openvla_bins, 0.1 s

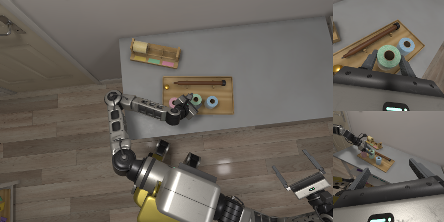R 461 186 742, -42 -80 43, 76 -57 -30, 110. L 147 -56 1018, 56 -39 73, 65 75 -10, 59. Base. Camera 1905, -1 -16 -99

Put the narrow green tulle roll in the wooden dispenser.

128 128 128 128 128 128 255 122 112 122 130 109 136 125 128 128 128
